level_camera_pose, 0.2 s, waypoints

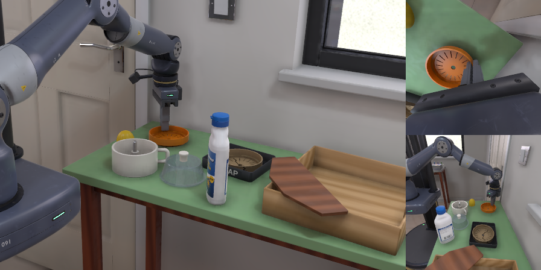R -85 535 1451, 0 100 0, -30 0 95, 3. Base. Camera 1277, 2 36 93, 100 -4 0
R479634613500600500470500595003 B500500500

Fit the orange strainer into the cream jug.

R479632613500600501470500595000
